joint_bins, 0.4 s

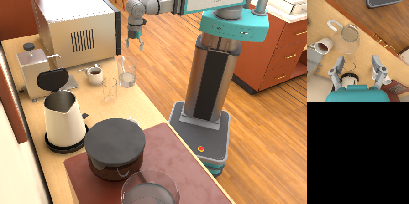R joints 47 14 56 0 -90 -41, 426 -402 230, 0 0 -100, 10 99 0, 60. Torso joints 825. Camera 1533 -55 908, -74 -15 -66, -26 96 6

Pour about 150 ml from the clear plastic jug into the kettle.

128 128 128 128 128 128 218 96
